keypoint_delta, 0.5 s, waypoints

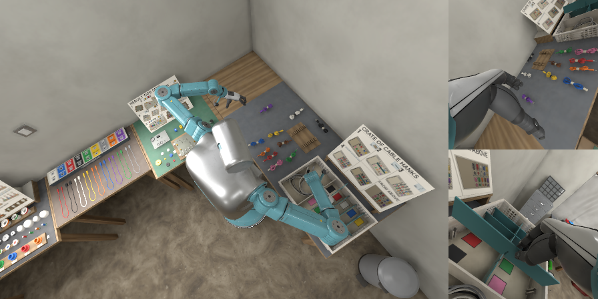R 360 1308 184, 12 99 -5, 54 -10 -84, 0, tips 15 39 124, 21 52 125, 4 53 125. L -125 1142 781, 0 100 0, -100 0 -10, 96, tips 15 12 123, 21 -106 124, 4 -106 125. Base. Camera 1450, -16 91 38, 98 17 0

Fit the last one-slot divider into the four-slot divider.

R498505498495501505500500497t501513495i499490496m500495498 L500500500
